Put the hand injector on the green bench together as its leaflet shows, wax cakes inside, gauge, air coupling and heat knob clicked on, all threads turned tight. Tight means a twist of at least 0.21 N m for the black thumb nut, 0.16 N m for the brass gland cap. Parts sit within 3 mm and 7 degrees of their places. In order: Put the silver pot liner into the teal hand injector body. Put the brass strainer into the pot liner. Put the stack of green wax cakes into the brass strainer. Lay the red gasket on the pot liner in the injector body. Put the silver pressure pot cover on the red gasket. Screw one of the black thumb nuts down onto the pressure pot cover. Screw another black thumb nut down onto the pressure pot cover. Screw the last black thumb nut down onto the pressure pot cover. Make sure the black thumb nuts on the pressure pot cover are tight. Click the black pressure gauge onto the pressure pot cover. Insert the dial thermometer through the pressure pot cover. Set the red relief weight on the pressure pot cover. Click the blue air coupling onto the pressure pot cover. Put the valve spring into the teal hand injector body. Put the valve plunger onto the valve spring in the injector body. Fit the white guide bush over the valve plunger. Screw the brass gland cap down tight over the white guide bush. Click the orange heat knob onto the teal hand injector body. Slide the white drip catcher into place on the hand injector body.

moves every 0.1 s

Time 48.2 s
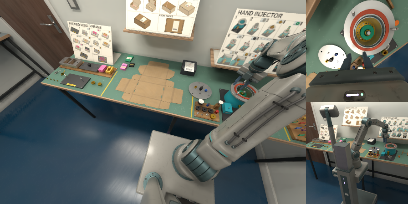C558 R629625357501600498559498419035e581532292

R446515530500489500500e489501511
R446516531500489500500
R446516531501490501500
R451519528501491501500
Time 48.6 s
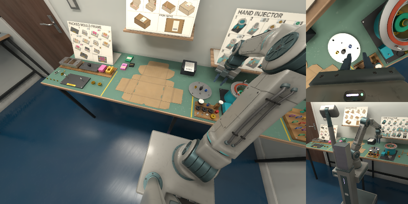C558 R606632370501600499571499430035e576533298

R459525523500492501500
R472529516500494500500
R486528508
R495519502
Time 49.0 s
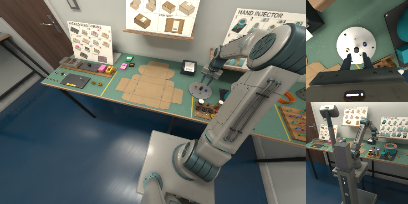C558 R594643377501600499577499436035e575537306

R499509500
hold
hold
hold
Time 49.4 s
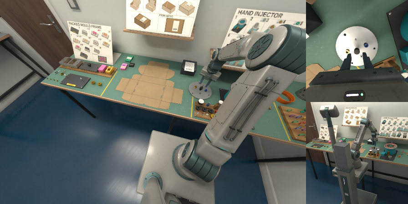C558 R593645377501600499577499436035e575538307

R500508501500500501500
R500517501
R500522500
R500521500
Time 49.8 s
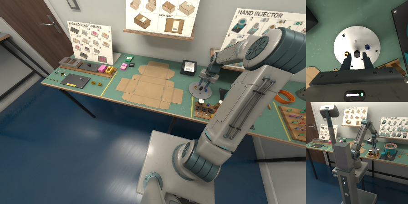C558 R593652377500600499577500436035e576540309

R500515500
R500508500
R500503500
hold
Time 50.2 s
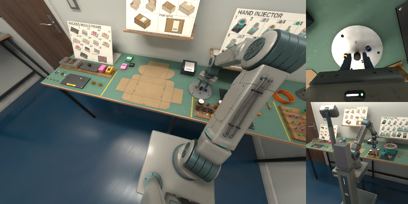C558 R593656377500600499577500436035e577542311

hold
R500500500501500500478
hold
hold
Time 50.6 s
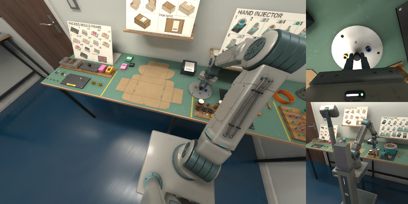C558 R593656377500600500577500436021e577542311

R500499500
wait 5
R500498500
hold
hold
R500486500
R500471500
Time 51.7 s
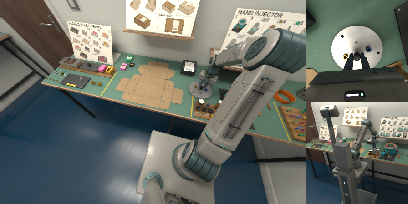C558 R593653377500600500577500436022e577541310

R500454500
R501444500
R506441498
R513444495
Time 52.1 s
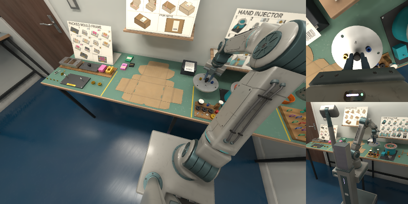C558 R595630377500600500577500436022e573534302

R528457489500501500500
R542470484500503500500e512496485
R551480480500504500500
R554485479500504500500
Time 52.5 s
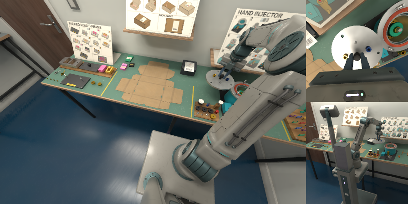C558 R613619370499600500574500433021e576532295

R553487478500504500500
R554487478500504500500
R555486478500503500500
R554487479500503500500
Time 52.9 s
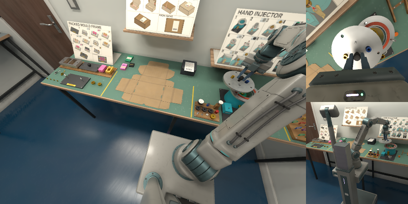C558 R636614361499600500571501430022e584534293

R550492480500504499500
R544498482500504499500
R529506488
R514511494
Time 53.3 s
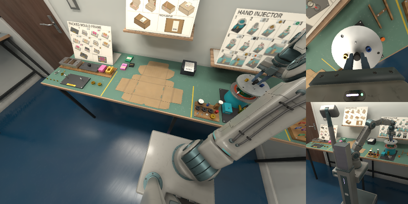C558 R651615355499600500568500427021e592538293

R503508499
hold
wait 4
R499498499
hold
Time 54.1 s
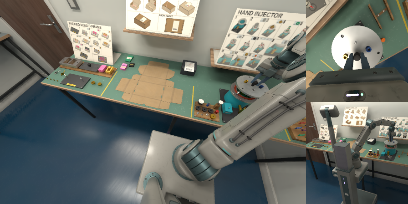C558 R652617355499600500568500427021e593539293

hold
hold
R500499499
R499501499
R499503499500500501500
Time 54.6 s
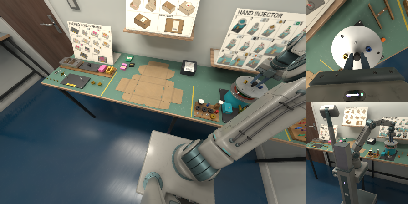C558 R652618354499600500568500427021e593539293

R499504499
R500504499
R500503499
R500503500
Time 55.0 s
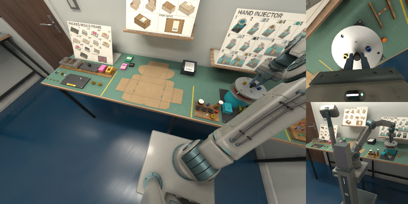C558 R652621354499600500568501427021e593539293

R499503500
R499504500
R499504499
R500503500
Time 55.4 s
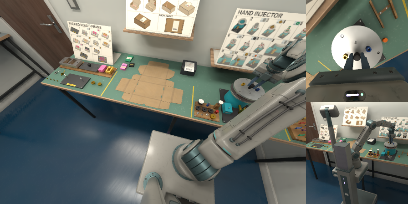C558 R652623354499600500568501427022e594540293

R500502500
R500503500
R499504499
R499503499
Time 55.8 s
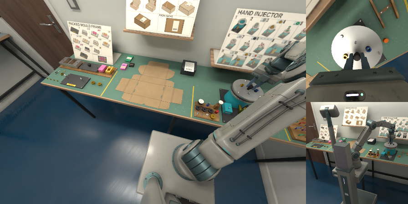C558 R652626354499600500568501427022e594540294

R500503500
R500503500
R500504500
hold
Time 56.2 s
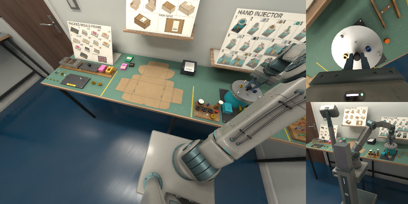C558 R652628354499600499568500427022e595541294

hold
hold
R499501499501500500510
R499501499501500500509
hold
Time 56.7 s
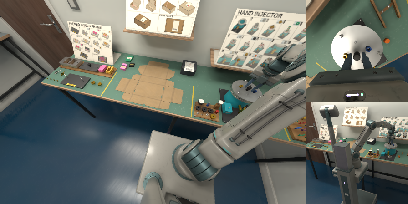C558 R652628354499600500568501427030e595541294

hold
R500494500
R500481500
R496475498500497500500
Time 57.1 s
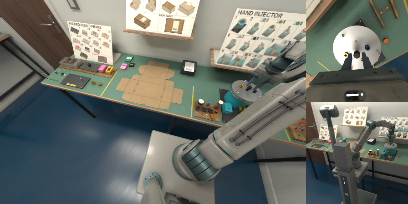C558 R652623354499600500568501427030e594540293

R487482494500491500500
R475495489500482500507
R461506483500471500500e481480477
R450514478500464500500
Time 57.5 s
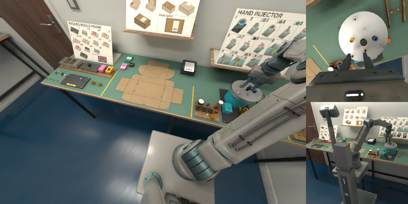C558 R639622348499600500588501453038e588533287

R445517474500460499500
R443518474500459499500
R443519474500458500500
R445519475500458500500
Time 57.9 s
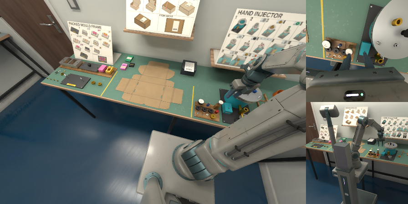C558 R615630337500600500599500512038e575525277

R449518477500458500500
R458517481500465500500
R472517487500481500500
R485513493500493501500
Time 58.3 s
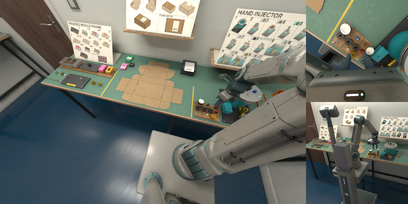C558 R599638330500600501586500550037e566521272

R494506498
hold
hold
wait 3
R501501500
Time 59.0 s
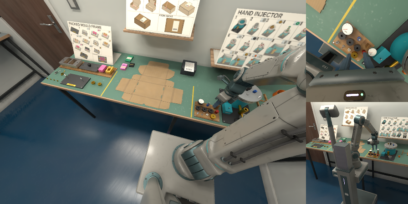C558 R599638330499600501586500551037e566522272

hold
hold
hold
R500510500500497500500
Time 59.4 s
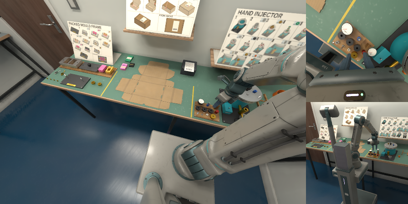C558 R599639330499600501586500551037e567522272

R500520500500494500500
R501525500500494500500
R501524500500495499500
R500524500
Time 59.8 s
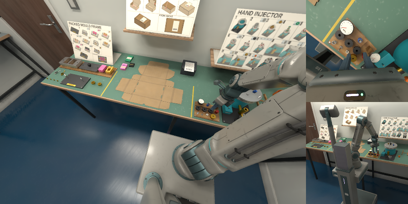C558 R599648330500600500582500558037e573524276

R500524500
R500522500
R500520500
R500515500
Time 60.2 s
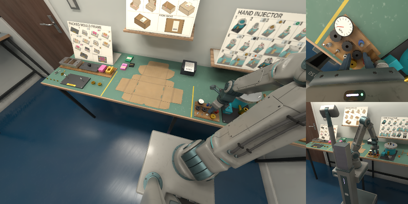C558 R599658330500600500581500558037e579528282

R500509500
hold
hold
R500500500500500500486
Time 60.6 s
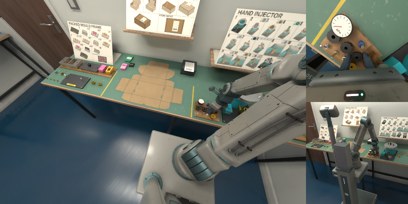C558 R599660330500600500581500558037e580529283

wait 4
R500500500500500500491
hold
hold
R500487500
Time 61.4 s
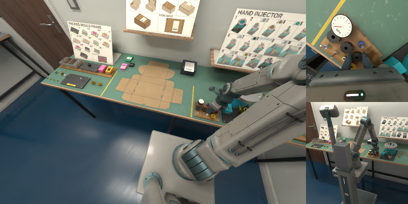C558 R599660330500600500581500558031e580529283

R500473500
R500458499
R501449500
R505445502
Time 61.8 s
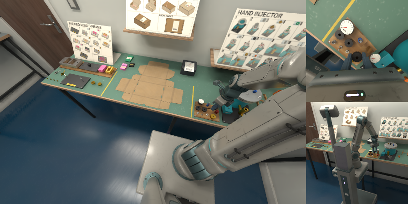C558 R599644330500600501581499558031e570523274

R509448505500497501500
R514463508500481501500
R519479510500465500500
R525490512500456500500e522506502
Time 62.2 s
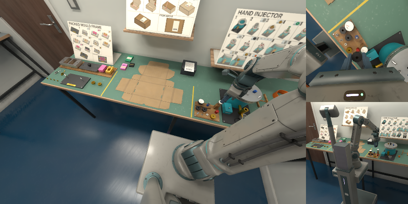C558 R605628333499600501563500577031e565521270

R529494514500454500500e529508503
R531496515501454500500e532510505
R530496516501454500500e531511505
R530496516501453499500e532513504
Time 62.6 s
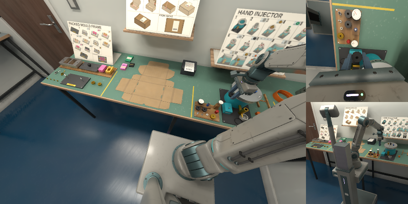C558 R617625339498600500501500600031e578525272

R531496515500454499500
R530496514500455499500
R528496514501457500500
R523497512501465500500
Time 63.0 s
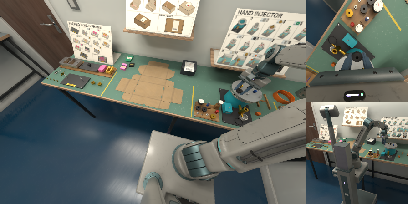C558 R630624346499600500439499579031e592532274

R517498508500475500500
R508499504500486499500
hold
R500499500
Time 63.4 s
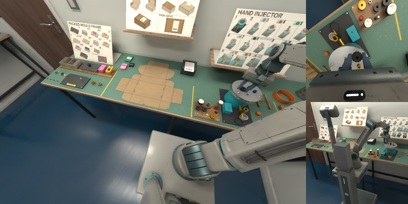C558 R634623348499600500421499562031e596535275

hold
hold
R500503500
R500505501
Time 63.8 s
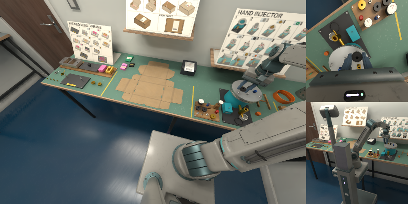C558 R634624348499600500422499562031e597535275

R500506501
R499506500
R499506499
R500506500
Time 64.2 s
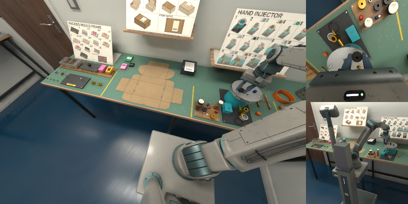C558 R634626348499600500422499562031e597535275

R500506500
R500506500
R500505500
R500505500
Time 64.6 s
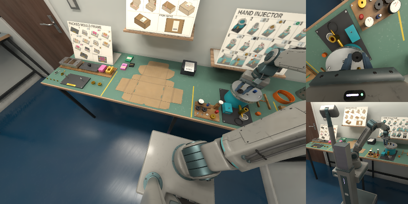C558 R634629348499600500422499562031e598536276

R500506500
R500504500
hold
hold
R500502500500522501500
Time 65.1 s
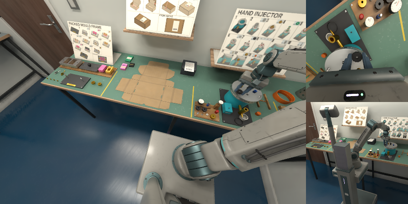C558 R634630348499600500422500562031e599536276

R500502500500545501500
R500502500499555500500
R500502500499555500500
R500502500499555500500
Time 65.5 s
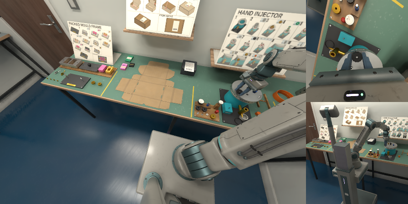C558 R634630348499600500481500598031e594534279

R500502500499556501500
R500502500499556501500
R500502500499555501500
R500502500498555501500
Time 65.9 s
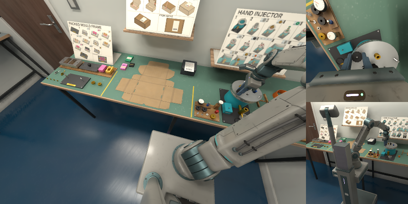C558 R634630348499600501558500581031e589533283

R500502500498556501500
R500502500498556501500
R500502500499556501500
R500502500499555501500
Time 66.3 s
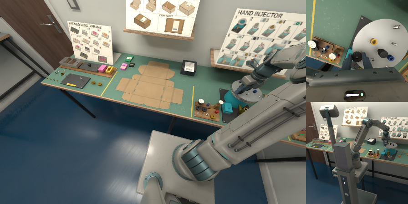C558 R634630348499600500599501514031e585532287

R500502500499555501500
R500502500499556501500e495500507
R500502500499556501500
R500502500499556501500
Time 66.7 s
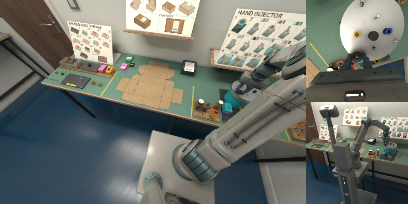C558 R634630348499600500579501438031e582532290

R500502500499555501500
R500502500499555500500
R500502500499556500500
R500502500499556500500
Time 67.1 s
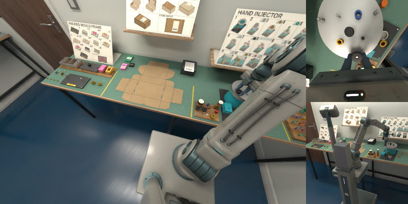C558 R634630348499600500510500400031e578532293

R500502500499555501500
R500502501499555501500
R500502501499556501500
R500502501499556500500
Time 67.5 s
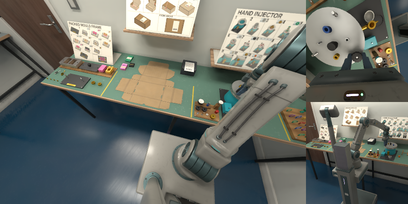C558 R634630348499600500435499424031e575532297

R500502501498555500500
R500502501499555501500
R500502501499556501500e495503508
R500502501499556501500
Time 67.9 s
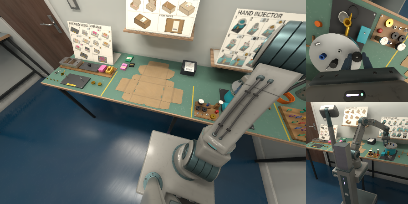C558 R634630348499600500400499494031e572533301

R500502501499556501500
R500502501499555500500
R500502501500552500500
R500502501500533500500
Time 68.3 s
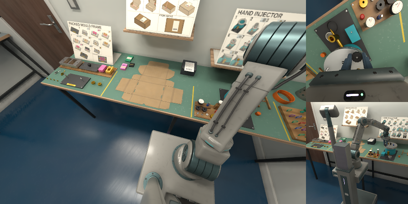C558 R634630348499600500426499567031e568534304

R500502501500513500500
hold
hold
R500500500
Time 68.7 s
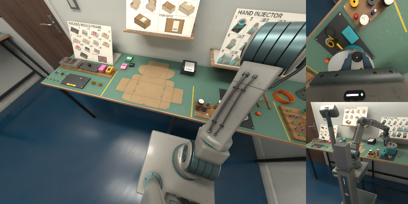C558 R634630348499600500434499575031e567534305

hold
hold
hold
R500500500500500500510
R500500500500500500507
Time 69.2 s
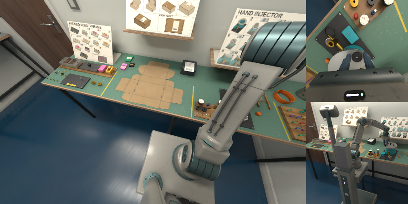C558 R634630348499600500434499575041e567534305

hold
hold
R500500500500499500500
R500501501500482500500
R500502501500460500500
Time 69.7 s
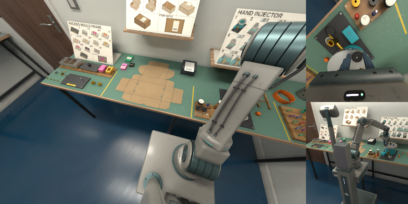C558 R634630348499600500427499568038e568534305

R500501500501448500500
R500500500501445500500
R500500500501445500500
R500500500501445500500
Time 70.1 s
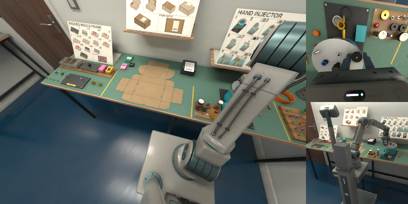C558 R634631348499600500400499496038e572533301

R500500499501445500500
R500499500501444500500
R500500500501444500500
R500500500500445500500
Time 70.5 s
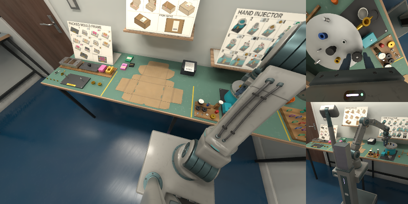C558 R634631348499600500435499424038e575532297

R500500500500445500500
R500500500501445500500
R501500500501445500500
R500500499501445500500
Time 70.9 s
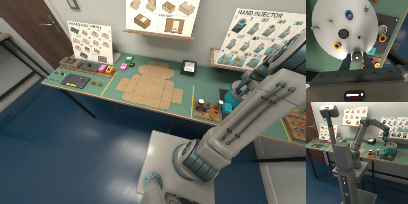C558 R634631348499600500511500401038e578532294

R500500500501445500500
R500500500501445500500e510500489
R500499500501445500500
R500500500501445500500
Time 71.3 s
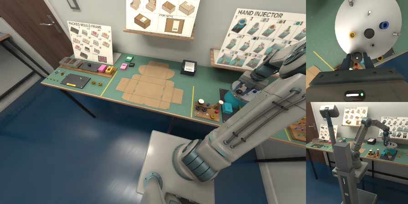C558 R634630348498600500579501439038e582532290

R500500500501445500500
R500500500500445499500
R500500500500445499500
R500500500501444500500
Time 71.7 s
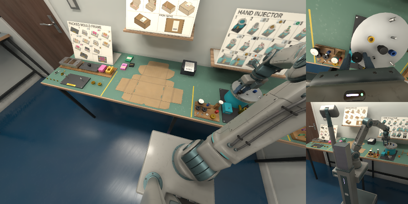C558 R634630348499600499599501516038e585532287

R500500500501444501500
R500500499501445500500
R500500500501445500500
R500500500501445500500
